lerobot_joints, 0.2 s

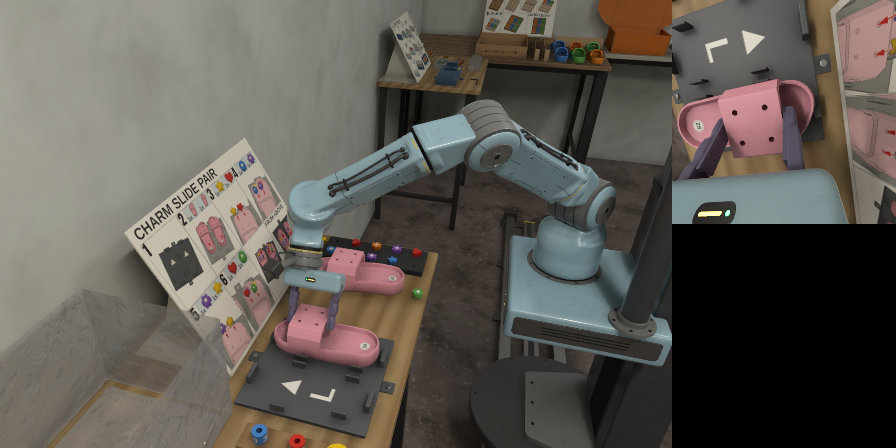R joints -53 53 -29 72 -98 -66 -71, 557 484 65, -1 53 -85, 100 0 -2, 61. Torso joints 403. Base. Camera 272 1150 673, 26 -82 -50, -95 -30 0
{"j1.pos": -52.5, "j2.pos": 52.9, "j3.pos": -29.4, "j4.pos": 72.5, "j5.pos": -98.1, "j6.pos": -65.9, "j7.pos": -71.4, "grip.pos": 85, "t1.pos": 403.2, "forward.pos": 0.0, "left.pos": 0.0, "turn_left.pos": 0.0}

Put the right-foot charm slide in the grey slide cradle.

{"j1.pos": -52.4, "j2.pos": 52.8, "j3.pos": -29.3, "j4.pos": 72.4, "j5.pos": -98.2, "j6.pos": -66.2, "j7.pos": -71.5, "grip.pos": 100, "t1.pos": 403.2, "forward.pos": 0.0, "left.pos": -0.1, "turn_left.pos": 0.0}
